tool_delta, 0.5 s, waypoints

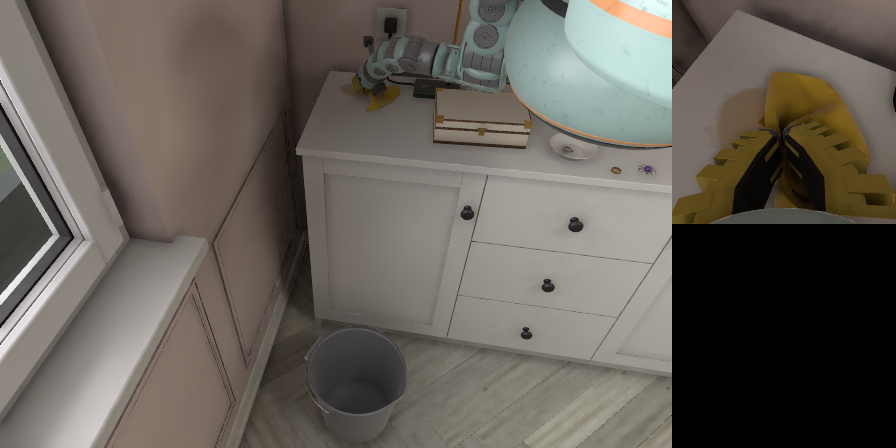R 68 673 1274, -24 72 65, 91 -6 41, 3. Camera 1493, -1 69 72, 100 2 0

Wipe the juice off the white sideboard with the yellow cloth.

R508524513498500501503
